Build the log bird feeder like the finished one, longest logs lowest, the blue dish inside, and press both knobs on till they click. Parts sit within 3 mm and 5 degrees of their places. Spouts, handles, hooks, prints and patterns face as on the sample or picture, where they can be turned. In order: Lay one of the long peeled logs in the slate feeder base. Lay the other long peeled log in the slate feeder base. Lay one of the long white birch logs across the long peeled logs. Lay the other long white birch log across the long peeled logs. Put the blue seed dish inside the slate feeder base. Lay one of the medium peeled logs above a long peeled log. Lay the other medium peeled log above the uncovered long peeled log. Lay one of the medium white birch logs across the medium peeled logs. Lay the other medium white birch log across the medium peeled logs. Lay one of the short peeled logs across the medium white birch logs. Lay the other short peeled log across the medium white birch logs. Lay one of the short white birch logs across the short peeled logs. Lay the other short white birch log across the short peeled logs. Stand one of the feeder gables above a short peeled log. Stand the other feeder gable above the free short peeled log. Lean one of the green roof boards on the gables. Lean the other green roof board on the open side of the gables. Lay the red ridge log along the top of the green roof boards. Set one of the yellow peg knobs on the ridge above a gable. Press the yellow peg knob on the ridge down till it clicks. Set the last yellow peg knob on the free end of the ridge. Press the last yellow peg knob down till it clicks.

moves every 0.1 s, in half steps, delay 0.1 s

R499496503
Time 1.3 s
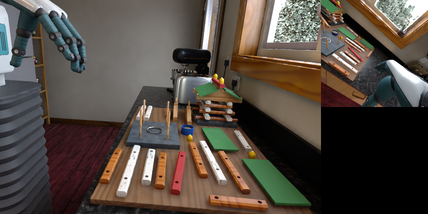C516 R451511348500600500600500501096t515488623i521606624m504606625r487607622l472604602e376522332

hold
Ri501500500r500489501l500498501
Ri502500500m501500500r500458494l502476507
Rm502500500r502436467l506446496
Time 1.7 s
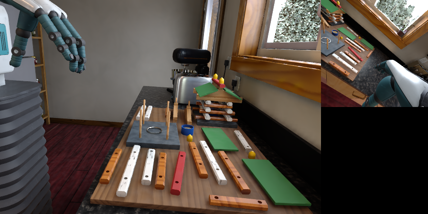C516 R451511348500600500600500501096t515488623i522605624m504606625r487600622l472603603e376521331

Rm502500500r503448447l507438468
Ri501500500r502475456l504462454
Rl502488462
Rl500500484
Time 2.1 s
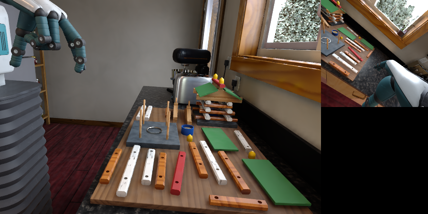C516 R451511348500600500600500501096t515488623i523605624m506606625r490539572l478538570e376521331

Rt500501500i500499500m500499500r500501495l501500494
R501504502500502500500t500512501i500485501m500488500
R501514497500506500500i500485501
R503534487500514500500t500514501i500487500m500488500
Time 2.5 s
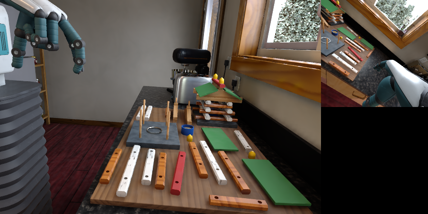C516 R451511348500600500600500500089t515494624i524596626m506600625r490540567l479539560e375522331

R504554478500522500500t500512500i500489500m500488500
R507580470500532500500t500513500i500488500m500488500
R510602461500540500500t500513500i500488500m500488500
R507614456499542498500t500512500i500488500m500488500
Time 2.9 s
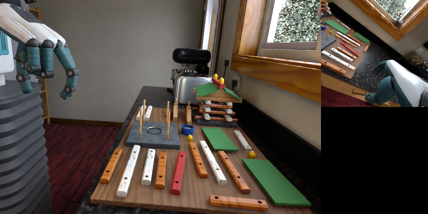C516 R452524342500600501598500483058t515510624i524581625m506585625r490540567l479539559e366522328

R501616454497540499500t500510500i500495500m500488500
R499608458496538497500t500508500i500495500m500495500
R500596464499534498500t500502500i500497500m500495500
R502570474497526499500t500499500i500499500m500499500
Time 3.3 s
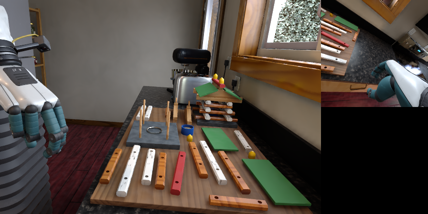C516 R452547333501600500590499457036t515522624i524572625m506573625r490540567l479539559e356528328

R503550483498518501500t501508498i500495499m500494498r500500498l500500499
R503526492498512501500t500501500i500499500m500499500r500500499l500500501
R501508497t500509498i500495499m500495499r500501498l500500499
Rt499498501i500502501m500501501r500500501l500500501
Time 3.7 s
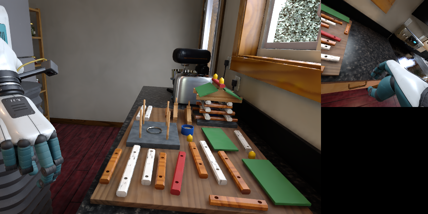C516 R453557329500600499584499446029t516525624i524569625m506570625r490540565l479539559e357538334

R499496503r500500501
Rt500496501
R499496503i500501500
R499484503e492478493
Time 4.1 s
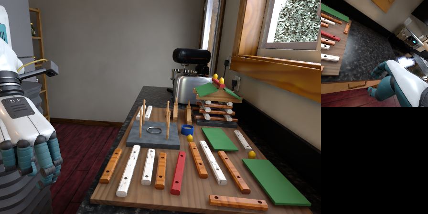C516 R453557329500600499584499446031t515524624i524570626m506570625r490540566l478539560e357539335

R501466502499500498500e493464495
R501450502e496452497
R500450504500500500500e497452499
R500456504e498454501
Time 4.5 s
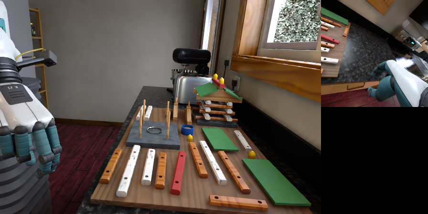C516 R453550329501600499584498446032t515523624i524571626m506570625r490540566l478539560e357534334

R501472502e497468499
R501488502
hold
hold
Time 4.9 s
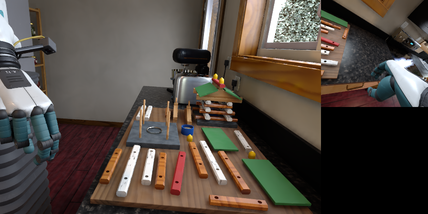C516 R453546329501600499584499446032t515523624i524571626m506570625r490540566l478539560e357528335

hold
hold
hold
B499498503
B498495509
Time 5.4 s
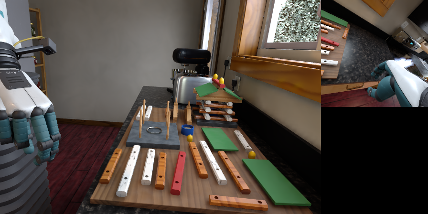C516 R453546329501600499584499446032t515523624i524571626m506570625r490540566l478539560e357529335

B497491516
B496486523
B495482530
B494478536
